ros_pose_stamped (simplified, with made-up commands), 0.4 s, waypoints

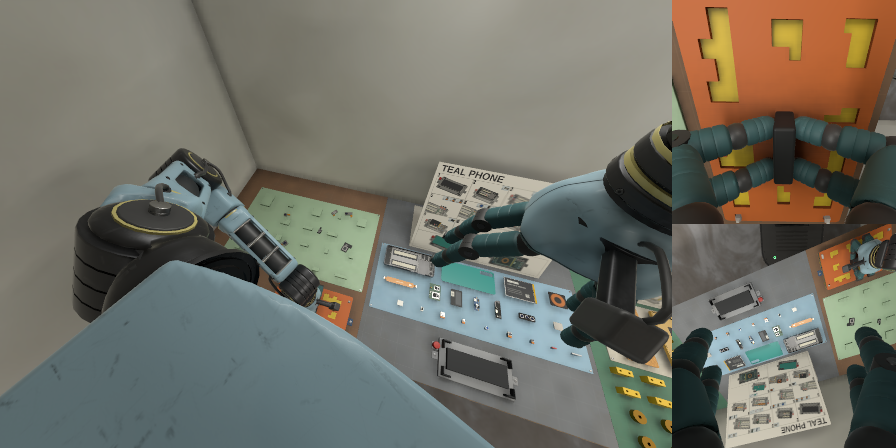R 280 -55 488, 0 0 -100, 0 100 0, 112, tips 19 -66 131, 19 66 131, -19 66 131, -19 -66 131. L 184 198 20, 0 0 -100, -94 -35 -1, 8, tips 19 12 108, 19 -12 108, -19 -12 108, -19 12 108. Base. Camera 109 43 718, 43 32 -84, 60 -80 0
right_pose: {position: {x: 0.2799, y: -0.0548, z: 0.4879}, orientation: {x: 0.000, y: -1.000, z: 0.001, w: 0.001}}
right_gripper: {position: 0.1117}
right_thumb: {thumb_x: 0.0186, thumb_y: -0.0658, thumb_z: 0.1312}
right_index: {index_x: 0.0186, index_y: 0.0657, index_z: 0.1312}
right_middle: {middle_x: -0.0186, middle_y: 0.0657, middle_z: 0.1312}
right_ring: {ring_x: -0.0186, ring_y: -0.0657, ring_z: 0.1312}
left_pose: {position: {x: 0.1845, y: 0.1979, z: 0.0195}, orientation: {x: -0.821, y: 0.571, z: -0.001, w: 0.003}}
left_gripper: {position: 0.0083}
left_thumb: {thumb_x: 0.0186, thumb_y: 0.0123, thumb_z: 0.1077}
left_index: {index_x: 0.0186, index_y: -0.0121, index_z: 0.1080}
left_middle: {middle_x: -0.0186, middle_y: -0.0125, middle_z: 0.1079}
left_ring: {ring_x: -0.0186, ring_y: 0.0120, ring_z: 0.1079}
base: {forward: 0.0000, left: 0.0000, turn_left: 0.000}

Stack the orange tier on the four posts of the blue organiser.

right_pose: {position: {x: 0.2799, y: -0.0550, z: 0.4878}, orientation: {x: 0.000, y: -1.000, z: 0.000, w: 0.001}}
left_pose: {position: {x: 0.1844, y: 0.1981, z: 0.0195}, orientation: {x: -0.821, y: 0.571, z: -0.001, w: 0.002}}
left_gripper: {position: 0.0195}
left_thumb: {thumb_x: 0.0186, thumb_y: 0.0174, thumb_z: 0.1079}
left_index: {index_x: 0.0186, index_y: -0.0173, index_z: 0.1084}
left_middle: {middle_x: -0.0186, middle_y: -0.0177, middle_z: 0.1083}
left_ring: {ring_x: -0.0186, ring_y: 0.0172, ring_z: 0.1083}
base: {forward: 0.0002, left: 0.0001, turn_left: 0.000}
